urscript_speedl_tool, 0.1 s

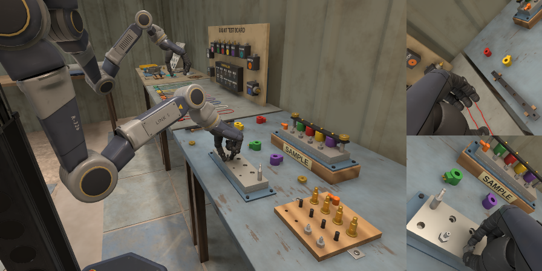R 57 377 669, -1 100 0, 96 1 28, 1, tips 15 35 124, 17 58 125, 6 45 63, -10 43 56, -22 42 51. L -116 174 1055, 0 100 0, -99 0 -15, 39, tips 15 -20 124, 21 -75 125, 4 -74 125, -12 -75 122, -27 -77 109. Base. Camera 425, -2 41 91, 100 5 0

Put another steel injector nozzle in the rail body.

speedl(in_tool([0.000, 0.000, 0.000, -0.01, -0.01, 2.01]), a=5) # right
rq_move(255) # right
set_thumb([0.000, 0.000, 0.000]) # right
set_index([0.000, 0.000, 0.000]) # right
set_middle([0.000, 0.000, 0.000]) # right
set_ring([0.000, 0.000, 0.000]) # right
set_little([0.000, 0.000, 0.000]) # right
speedl(in_tool([0.000, 0.000, 0.000, 0.00, 0.00, 0.00]), a=5) # left
rq_move(150) # left
set_thumb([0.000, 0.000, 0.000]) # left
set_index([0.000, 0.000, 0.000]) # left
set_middle([0.000, 0.000, 0.000]) # left
set_ring([0.000, 0.000, 0.000]) # left
set_little([0.000, 0.000, 0.000]) # left
set_base([0.000, 0.000, 0.00])
